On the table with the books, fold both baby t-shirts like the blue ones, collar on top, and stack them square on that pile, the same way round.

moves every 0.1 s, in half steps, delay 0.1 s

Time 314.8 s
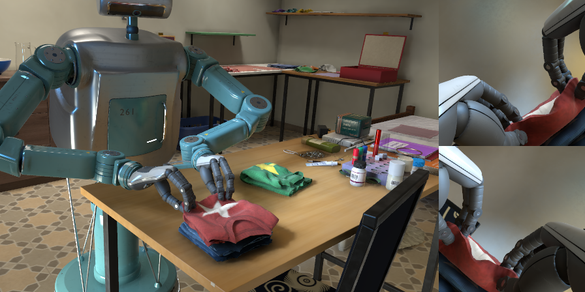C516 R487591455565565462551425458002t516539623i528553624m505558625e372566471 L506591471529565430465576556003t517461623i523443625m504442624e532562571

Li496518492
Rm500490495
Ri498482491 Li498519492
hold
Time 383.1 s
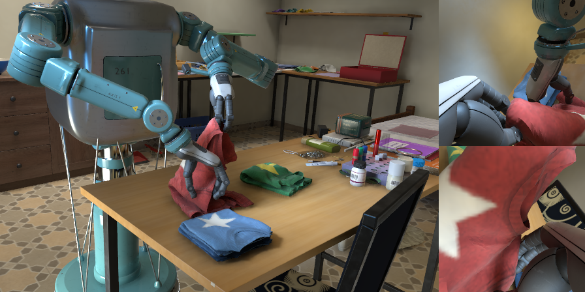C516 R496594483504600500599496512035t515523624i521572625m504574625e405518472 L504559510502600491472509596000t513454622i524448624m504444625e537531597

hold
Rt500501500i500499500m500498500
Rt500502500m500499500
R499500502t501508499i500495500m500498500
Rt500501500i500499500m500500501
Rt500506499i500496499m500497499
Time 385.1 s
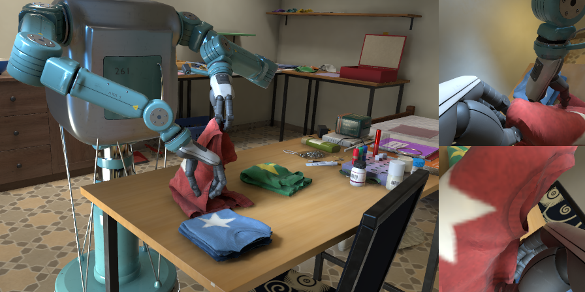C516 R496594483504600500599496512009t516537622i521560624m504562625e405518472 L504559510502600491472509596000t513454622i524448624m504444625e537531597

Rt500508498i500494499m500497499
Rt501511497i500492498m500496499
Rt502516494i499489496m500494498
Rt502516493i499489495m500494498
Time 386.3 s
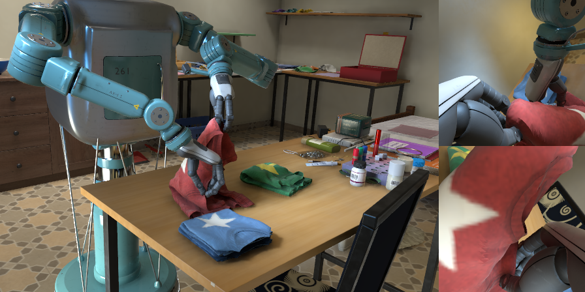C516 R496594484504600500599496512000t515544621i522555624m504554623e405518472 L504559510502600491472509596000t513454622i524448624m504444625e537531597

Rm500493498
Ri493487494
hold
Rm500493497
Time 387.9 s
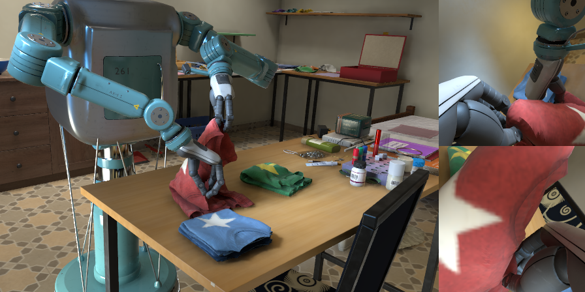C516 R496594484504600500599496512000t513546621i524551624m504555626e405518472 L504559510502600491472509596000t513454622i524448624m504444625e537531597

R494490499500504500500i495484492 L499500502
R489482499501508498500 L499502506
R484474501501512498500 L498502508
R481468502501516498500i497483491 L498502508
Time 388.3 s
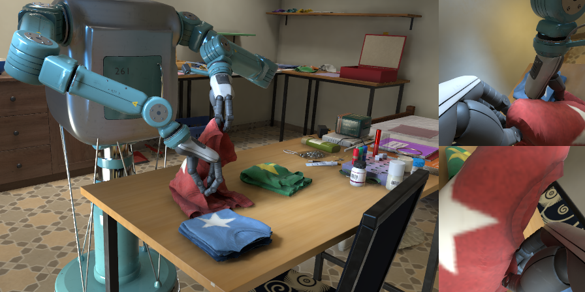C516 R494591484504600500600496508000t512547621i522552625m504555626e402517471 L504560511502600491472509596000t513454622i524448624m504444625e537531597

R479464503501518498500 L500504509
R476462504501520498500 L499506511
R475460505501520498500 L498504513
R475462505499520497500i496483492 L498504513
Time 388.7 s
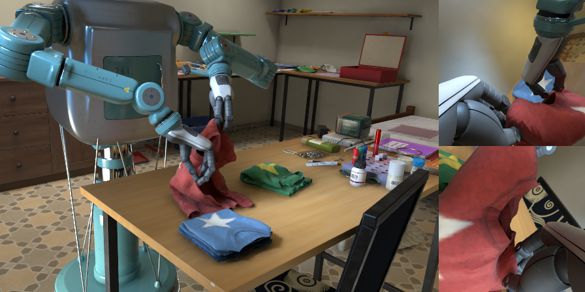C516 R490583485506600500600494495000t512547622i524551624m504555626e395515469 L504560513502600491472509596000t513454622i524448624m504444625e537532599

R477464506499518497500e474488494 L499504511
R476466508501518498500 L497506510
R474468512500518500500i498482491 L497506510
R471470517498518499500 L496506512
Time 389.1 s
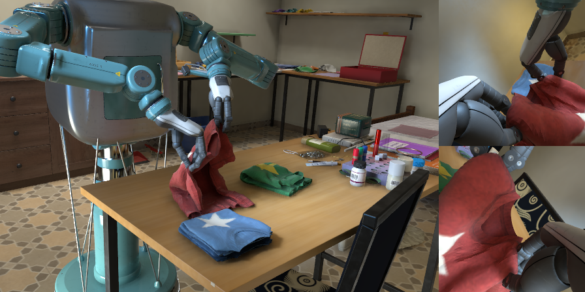C516 R485575486508600499598492481000t512546622i521552625m504555626e389513468 L503562515502600491472509596000t513454622i524448624m504444625e538533601

R470468521499518497500 L497504514500498500500
R467468521501520498500 L497506514e504498511
R467468521501520498500 L496506513498498499500
R472472520498516499500 L496506512
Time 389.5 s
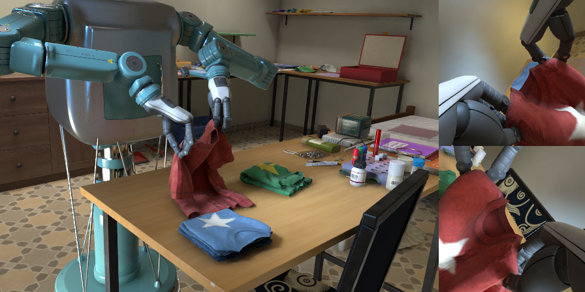C516 R478569491509600497594491468000t511546622i520552625m504555626e385513468 L503563518503600491471509595000t513454622i524448624m504444625e538533603

R475476519498514499500 L497506510
R482482513500512500500 L498504508
R487488509500508500500
R493494505 L499500502
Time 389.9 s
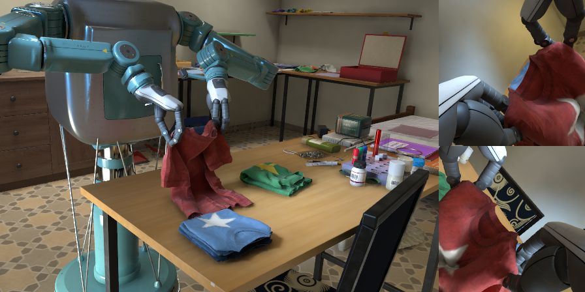C516 R473564494509599496591490459000t511546622i520552625m504555626e384512467 L502564520503599490471510595000t513454622i524448624m504444625e538534605

hold
hold
hold
hold
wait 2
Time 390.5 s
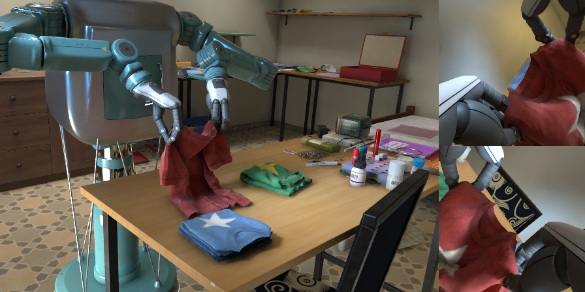C516 R473564494509599496590490458000t511546622i520552625m504555626e384512467 L502564520503600490471510595000t513454622i524448624m504444625e538534605

hold
R500502500 L500502500
Re498492504 Le495494506
Re499486506 L500502500e493486510
R500500500e498482508 Le491480513
Re497484510 Le488480514
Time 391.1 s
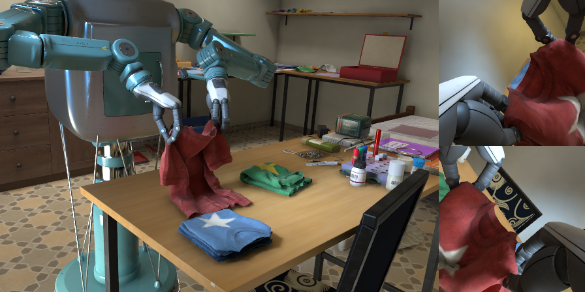C516 R473564494509599496590490458000t511546622i520552625m504555626e383510469 L502564520503599490471510595000t513454622i524448624m504444625e537531606

Re496482512 Le487476516
Re496480512 Le486474515
Re498478513 Le487472513
Re498478513 Le487472513
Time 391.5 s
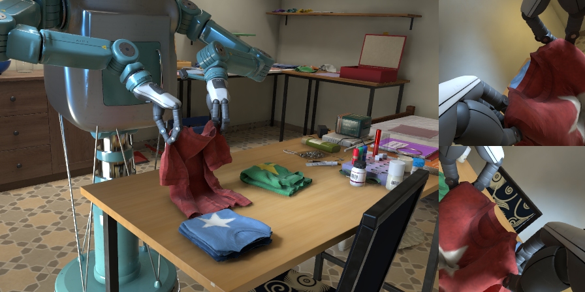C516 R473564494509599496590490458000t511546622i520552625m504555626e383505471 L502564520503600491471510595000t513454622i524448624m504444625e534526609

Re498480513 Le487474512
R500500500e499482511 L500500500498498499500e488476510
Re500484509 Le489480508
R500498500e499486506 L500500500500500500500e492484507
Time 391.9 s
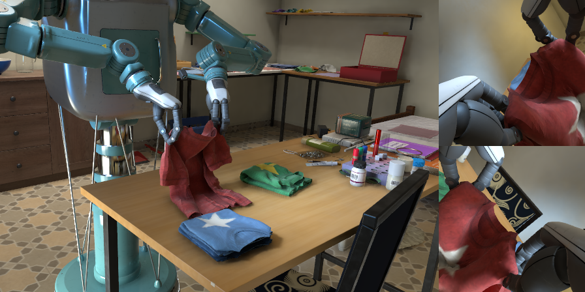C516 R473564494509599496590490458000t511546622i520552625m504555626e383502473 L502564520503599490470511595000t513454622i524448624m504444625e532522611

Re500492504 L500498500e496488504
R500498500
hold
hold
L500498500
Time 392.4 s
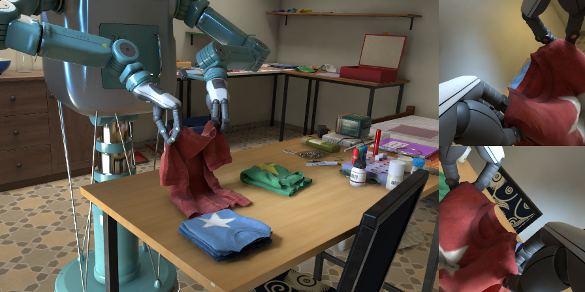C516 R473564494509599496590490458000t511546622i520552625m504555626e383500474 L502564520503599490471510595000t513454622i524448624m504444625e531519611

hold
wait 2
R496500503 L497500505
R491500509 L493500510
R485500517 L487500518
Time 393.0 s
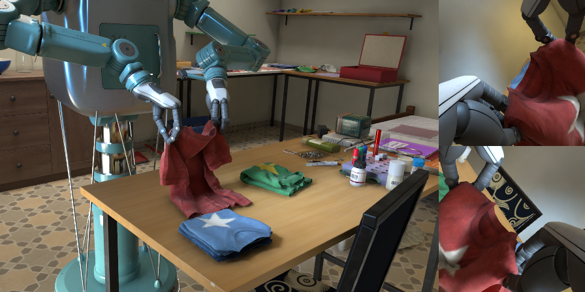C516 R472564495509599496590490458000t511546622i520552625m504555626e382500474 L501564521503599490471510595000t513454622i524448624m504444625e531519612

R479500521 L481502524
R473502527 L479502530
R470502530 L474502534
R468502533 L473502536
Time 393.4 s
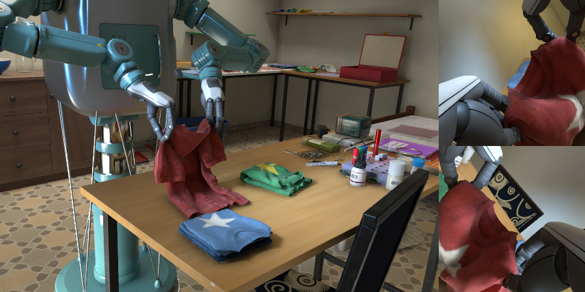C516 R467564500509599496590490458000t511546622i520552625m504555626e379502474 L497564527503599490471511595000t513454622i524448624m504444625e530521615

R468504533e486506502 L472502538
R469504531e487506503 L473504536
R471504530e489510504 L475504532
R473508527500502500500e488514505 L477508529
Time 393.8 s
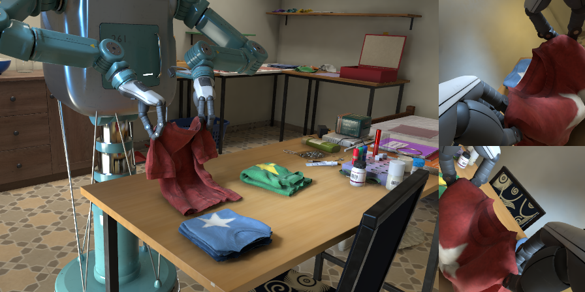C516 R460565507509599496590490458000t511546622i520552625m504555626e376504475 L491565534503599490471511595000t513454622i524448624m504444625e529523619

R477512524e491514504 L479512528
R477518524501500498500 L479518528500500500500
R476522526 L479522528498500499500
R476526526499500497500 L478526527
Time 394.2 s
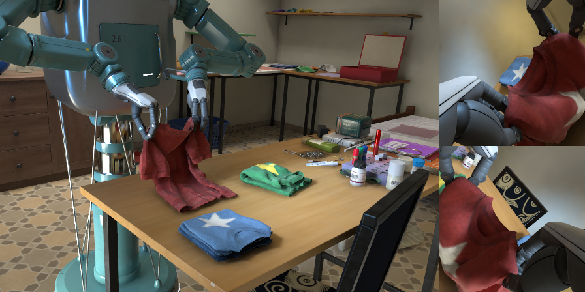C516 R455568512510599496590489458000t511546622i520552625m504555626e374508477 L487568540504599489471511595000t513454622i524448624m504444625e528526623

R477530524 L478530527498500499500
R478532522 L480532526497500501500
R479532521499500497500 L481532524497500501500e490510520
R481532520 L485532521498500499500
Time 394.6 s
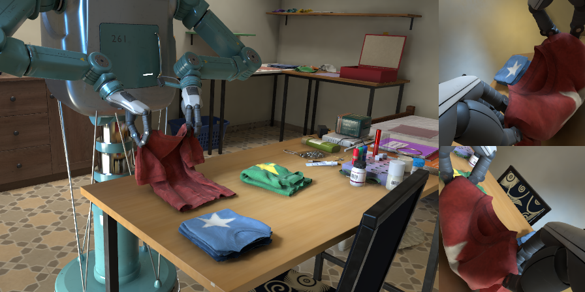C516 R450575517512599495590487458000t511546622i520552625m504555626e371513480 L483575545503599488471513595000t513454622i524448624m504444625e525529628

R482530518 L486530520498500499500
R486530515499500497500e497518510 L487530518498500499500
R486530515 L487532516498500499500
R487532513499500497500 L488532514496500498500
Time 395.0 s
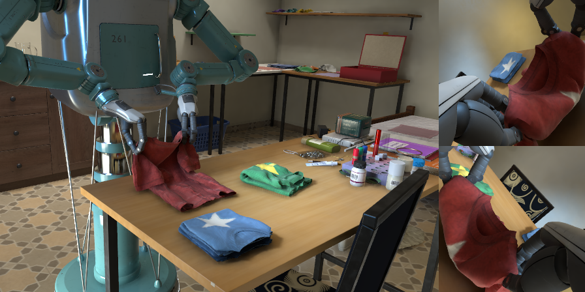C516 R447581520513599494590485458000t511546622i520552625m504555626e369517482 L480581549504599486471514595000t513454622i524448624m504444625e522532631

R487534513 L488532514
R487534513499500497500 L487534516
R488532514499500497500 L491532513497500501500
R490528511 L492528512
